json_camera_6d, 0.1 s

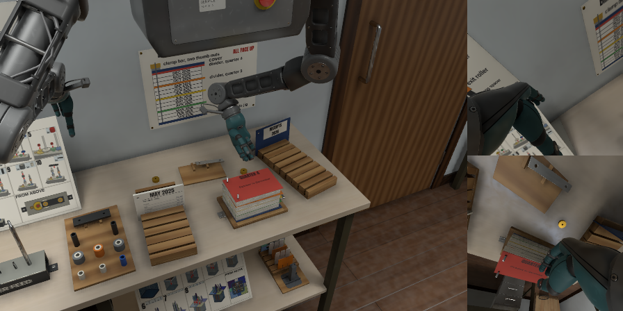R 43 -4 1269, 38 66 -65, 20 62 75, 13, tips 15 33 124, 23 61 125, 6 61 125, -10 41 66. L -463 -95 1135, 0 79 61, 39 56 -73, 96, tips 15 12 123, 21 -106 124, 4 -106 125, -13 -107 122. Base. Camera 915, 0 -79 -61
{"right": {"position": [0.043, -0.004, 1.269], "rotation": [-0.903, 0.417, -0.102, 0.203, 0.625, 0.754], "gripper": 0.013, "thumb": [0.015, 0.033, 0.124], "index": [0.023, 0.061, 0.125], "middle": [0.006, 0.061, 0.125], "ring": [-0.010, 0.041, 0.066]}, "left": {"position": [-0.463, -0.095, 1.135], "rotation": [0.920, -0.240, 0.309, 0.391, 0.564, -0.727], "gripper": 0.096, "thumb": [0.015, 0.012, 0.123], "index": [0.021, -0.106, 0.124], "middle": [0.004, -0.106, 0.125], "ring": [-0.013, -0.107, 0.122]}, "base": [0.000, 0.000, 0.000]}

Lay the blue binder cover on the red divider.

{"right": {"position": [0.042, -0.011, 1.265], "rotation": [-0.909, 0.400, -0.120, 0.143, 0.568, 0.810], "gripper": 0.008, "thumb": [0.016, 0.038, 0.123], "index": [0.023, 0.058, 0.125], "middle": [0.006, 0.058, 0.124], "ring": [-0.010, 0.041, 0.065]}, "left": {"position": [-0.463, -0.095, 1.135], "rotation": [0.920, -0.240, 0.309, 0.391, 0.564, -0.728], "gripper": 0.096, "thumb": [0.015, 0.012, 0.123], "index": [0.021, -0.106, 0.124], "middle": [0.004, -0.106, 0.125], "ring": [-0.013, -0.107, 0.122]}, "base": [0.000, 0.000, 0.000]}
